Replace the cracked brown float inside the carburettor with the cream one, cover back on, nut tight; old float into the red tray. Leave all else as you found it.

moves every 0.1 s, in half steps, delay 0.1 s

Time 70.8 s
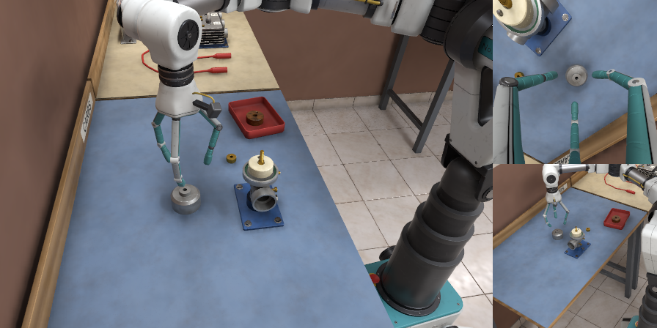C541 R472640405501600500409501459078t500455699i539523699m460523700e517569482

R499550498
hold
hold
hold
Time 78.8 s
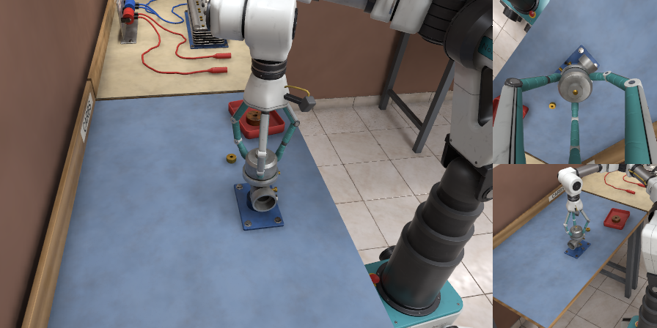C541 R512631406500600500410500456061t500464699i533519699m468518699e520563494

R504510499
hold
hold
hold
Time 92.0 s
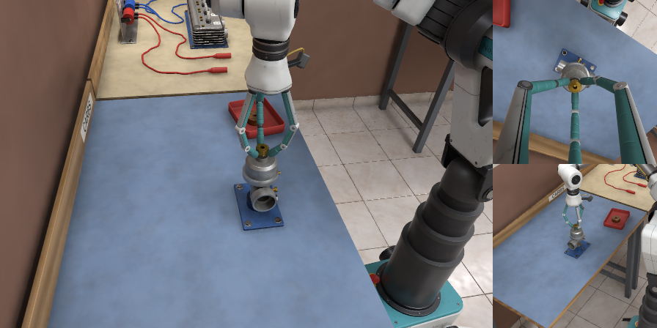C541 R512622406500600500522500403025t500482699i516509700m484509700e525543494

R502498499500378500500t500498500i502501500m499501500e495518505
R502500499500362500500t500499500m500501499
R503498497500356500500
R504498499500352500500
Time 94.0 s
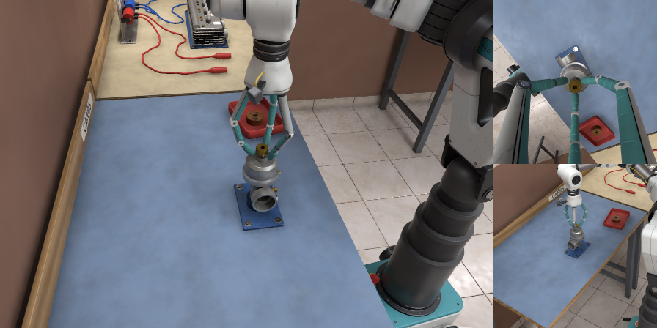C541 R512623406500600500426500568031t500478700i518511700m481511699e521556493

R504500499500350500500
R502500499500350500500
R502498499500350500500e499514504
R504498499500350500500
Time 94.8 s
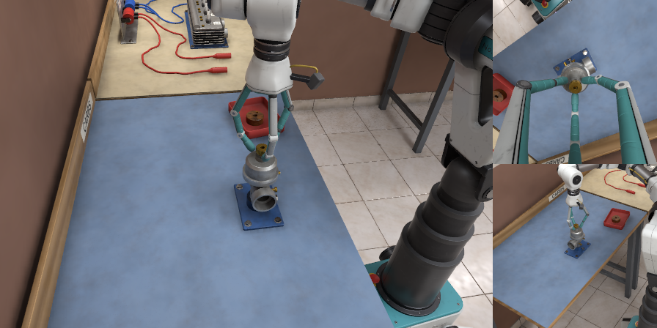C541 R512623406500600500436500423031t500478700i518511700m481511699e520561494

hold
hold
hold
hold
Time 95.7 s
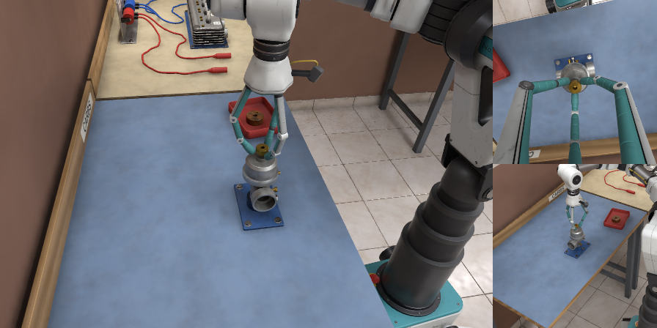C541 R512623406500600500451500413024t500483700i516509700m483510700e520561493

R502498499500504500500t500503499i497498499m503498499
R502498499500508500500t500506497i491495497m508495497
R501498498500530500500t500509496i487492495m511493495e503490503
R501498498500556500500m510494496
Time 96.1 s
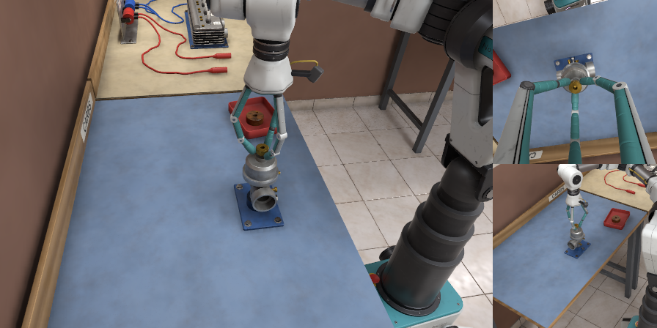C541 R512623406500600500446500416021t500484699i515508700m485509699e520561494

R504496499500592500500t500508498i488494496
R504498499501618502500m508494497
R504498499500636500500
R503498497502644499500
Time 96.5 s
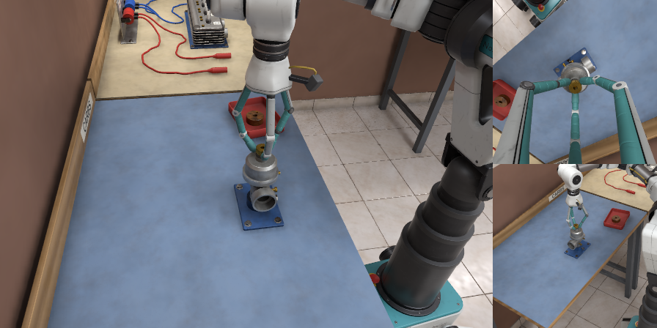C541 R512623406500600500410500455021t500484699i515508700m485510699e521559494

R501498498502648499500e502486501
R501498498502650499500i487495496m509493497
R502496499501650502500
R502498499501650502500t500509497i486495495
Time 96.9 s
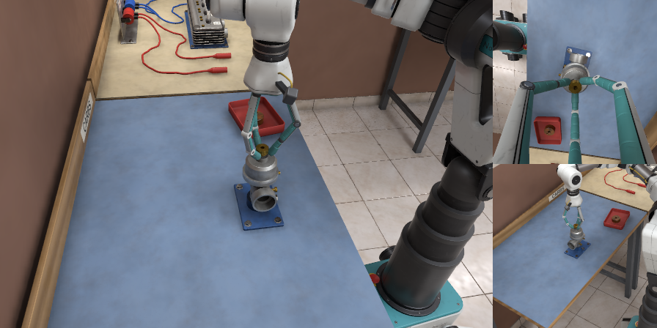C541 R512623406500600500405500532021t500484699i515508700m485509699e521557493

R502498499501650502500i486494495m510493496
R502498499500650500500t500511497i484493495m511492496e503488503
R502498499500650500500t500512496i483493494m513491495
R502498499500650500500
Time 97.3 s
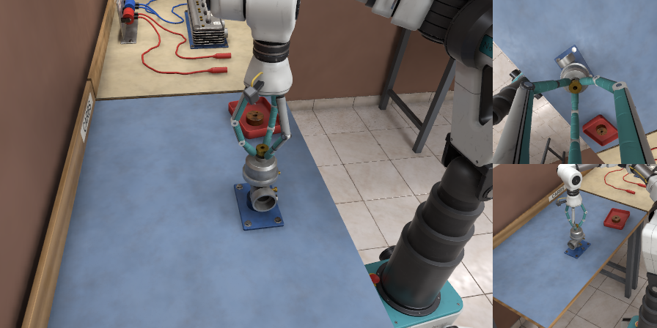C541 R512623406500600500456500590021t500484699i515508700m485509699e521555494

R504496499500650500500
R504496501500650500500m513492495
R504498501500650500500
R504498501500650500500
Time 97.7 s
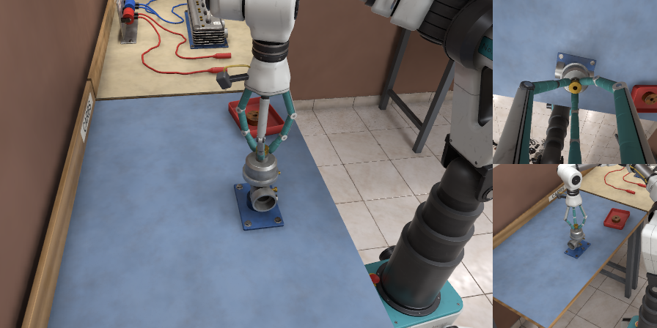C541 R512623406500600500524500597021t500484699i515508700m485509699e522554494

R504498501502650499500
R504498499502650499500e509474502
R504498499502650499500
R504496499501650502500
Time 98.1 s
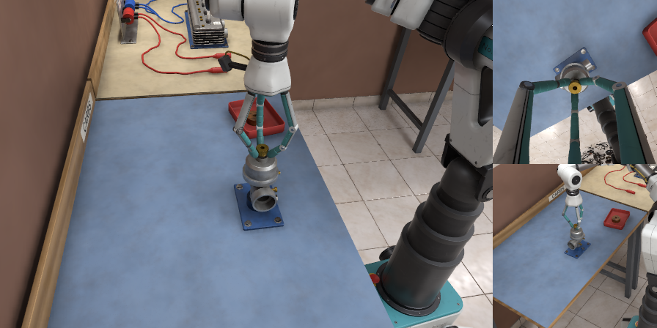C541 R512623406500600500590500543021t500484699i514508699m485509699e522551494

R504496499501650502500t500510497i486494495m511493496
R504498499500650500500t500511497i485493495m513493496e506480500
R504498499500650500500t500508498i489495496m509495497
R504498499500650500500
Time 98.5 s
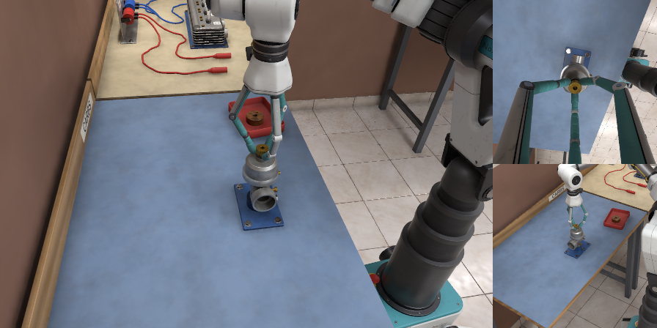C541 R512623406500600500594500465021t500484699i514508699m484509699e523547494

R504498499500650500500
R504498499500648500500
R504498499500634500500e506482500
R504498499500614500500
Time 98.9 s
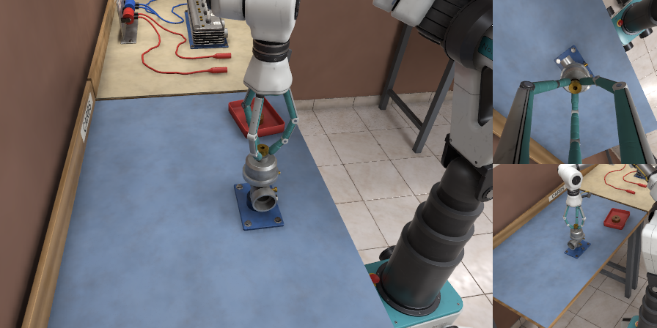C541 R512623406500600500543500410021t500484699i515509699m484509699e524545494

R503496497500578500500
hold
hold
hold
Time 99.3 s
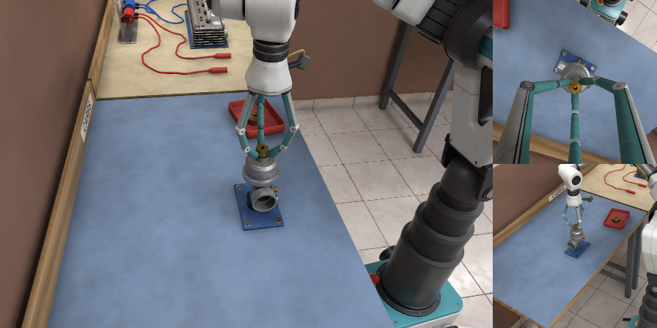C541 R512623406500600500511500401021t500484699i515509699m484509699e525543493

hold
hold
Rt500506498i491496497m507495497
R502498499500494500500t500502499i497499499m502498499
R502498499500470500500t500499500i501500500m499500500
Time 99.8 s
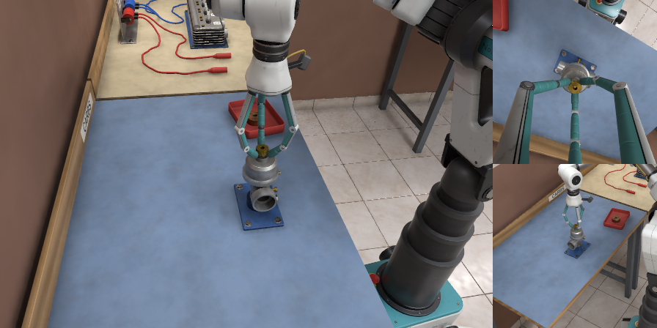C541 R512623406500600500511500401022t500484699i515509699m484509699e525543493

R502498499500440500500t500499500i501501500m499501500
R502498499500404500500t500498500i501501500m499501500
R502498499500378500500t500498500i502501500m498502500
R501498498500362500500t500497500i503501500e494522502
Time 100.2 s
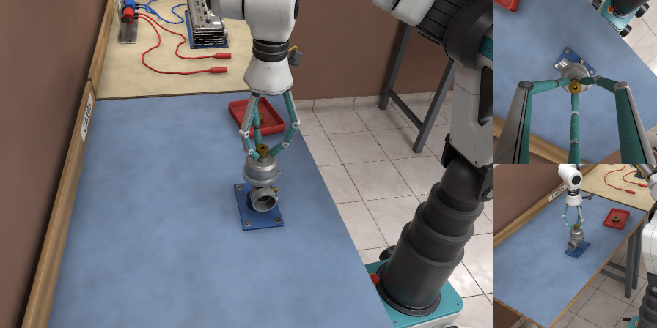C541 R512623406500600500549500413027t500481700i517510700m482510700e524545494

R503498497500356500500i502501500
R503498497501352502500
R503498497501350502500t500499500
R501498498500350500500e495520505
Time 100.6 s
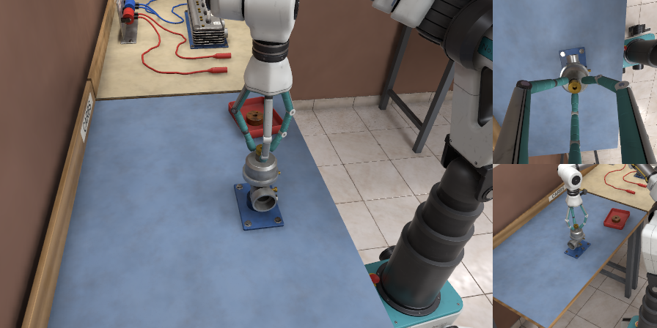C541 R512623406500600500596500472031t500479700i519511700m481511700e523548494

R504498499500350500500
R502498499500350500500
R503498497500350500500
R502498499500350500500e497518505
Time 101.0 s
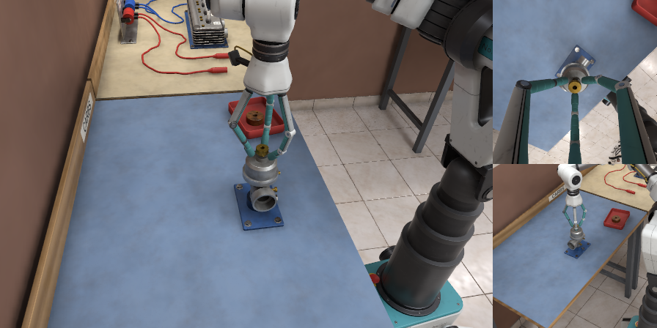C541 R512623406500600500587500549031t500478700i519511700m481511700e522551494

R503498497500350500500
R503498497500350500500
R503498497500350500500
R504498499500350500500e498518507
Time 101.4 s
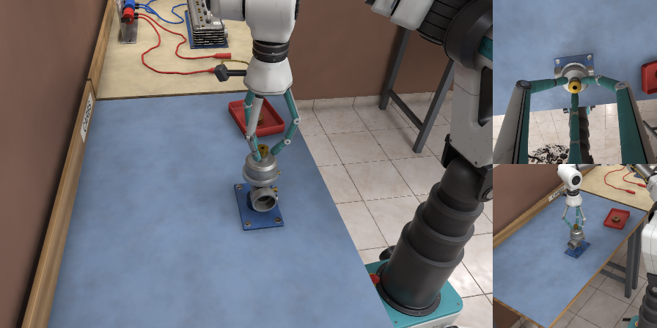C541 R512623406500600500526500597031t500478700i519511700m481511700e522554494

R502498499500350500500
R504498499500350500500
R504496499500350500500e499512504
R504498499500350500500
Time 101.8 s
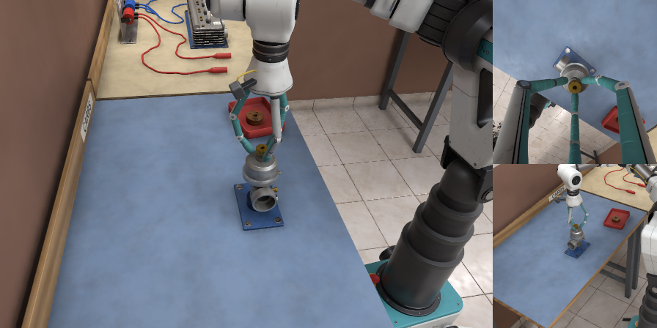C541 R512623406500600500450500586031t500478700i519511700m481511700e521556494

R504498499500350500500
R504498499500350500500
R502500499500350500500e499514504
R502498499500350500500
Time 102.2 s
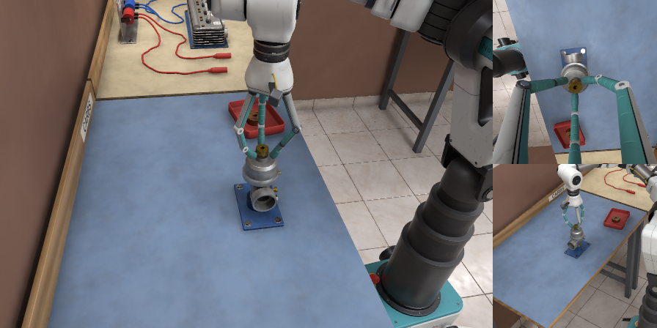C541 R512623406500600500406500534031t500478700i519511700m481511700e521557494

R504496499500350500500
R504498499500350500500
R502498499500352500500
R502498499500366500500e499512504
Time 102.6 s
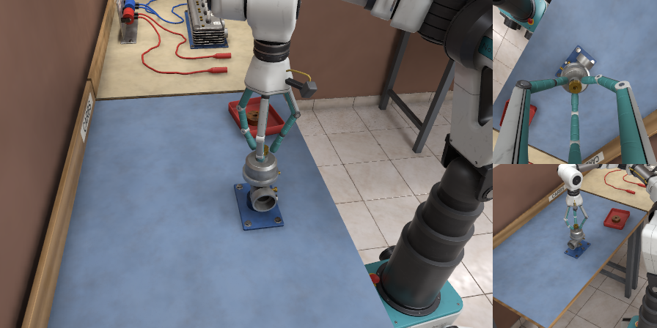C541 R512623406500600500414500448031t500478700i519511700m481511700e520560494

R502498499500386500500
R501498498500422500500
hold
hold
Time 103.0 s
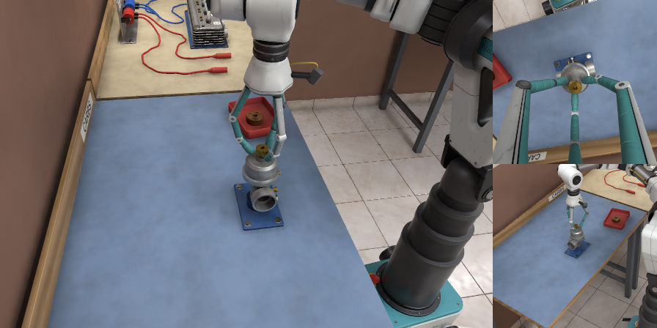C541 R512623406500600500448500415031t500478700i519511700m481511700e520561494

hold
R504498499
hold
Rt500503500i497498500m503498500
Rt500505500i495497500m505497500
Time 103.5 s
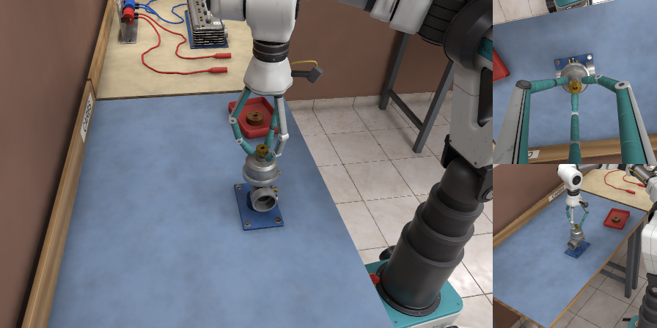C541 R512623406500600500452500412030t500479700i518511700m481511700e520561494

R502498499500502500500t500505500
R502498499500504500500t500505500i499499500m501500500
Rt500502499i497498499m503498499
R503498497502504501500t500506498i491495497m509495497
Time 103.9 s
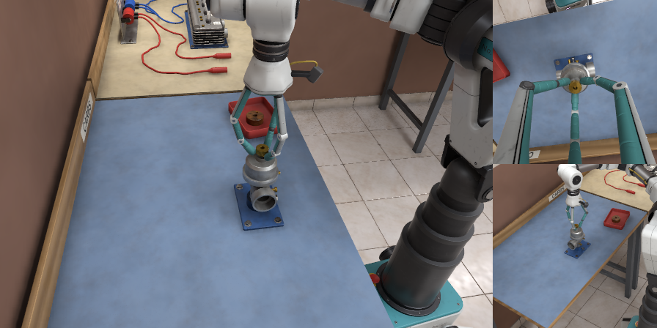C541 R512623406500600500451500413024t500483700i516509700m484510700e520561494

R503498497502508501500t500508497i488493496m511493496
R503496497500530500500
R502496499500556500500
R502496499500592500500i489495496
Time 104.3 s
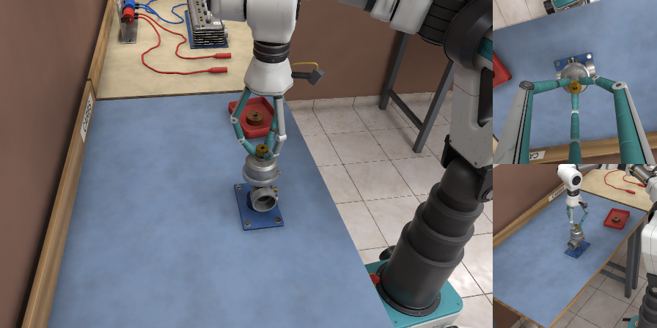C541 R512623406500600500440500420021t500484699i515508700m485509700e520561493

R504498499500618500500t500507498e504490505
R503498497501636502500
R504496499501644502500
R504498499500648500500
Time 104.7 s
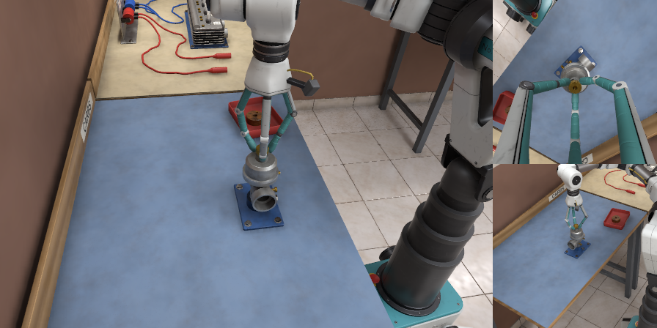C541 R512623406500600500404500473021t500484699i515508700m485510699e521559493

R502498499500650500500e504488505
R502498499500650500500i488496496m509492497
R504496499500650500500
R503496497501650502500i486496496
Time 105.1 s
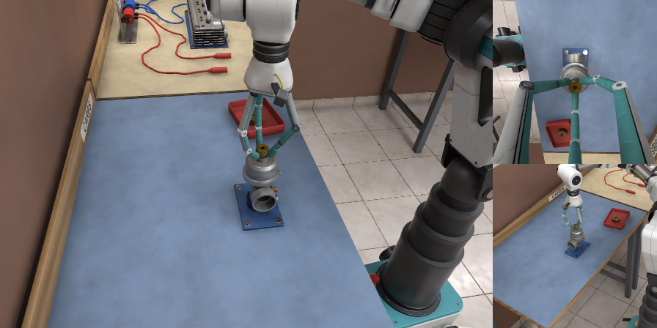C541 R512623406500600500413500549021t500484699i515508700m485509700e521557494

R502498499501652502500t500509497i485495495m511492495e504488505
R502498499501652502500
R502498499500650500500
R502496499500650500500m512492496e505482503
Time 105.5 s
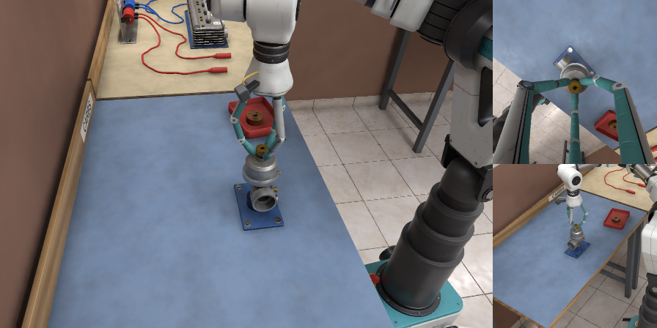C541 R512623406500600500474500597021t500484699i515508700m485509699e521555494

R504496499500650500500t500511496i484494494m513491495
R504496499500650500500
R504498499500650500500t500511497m514491495
R504498499500650500500
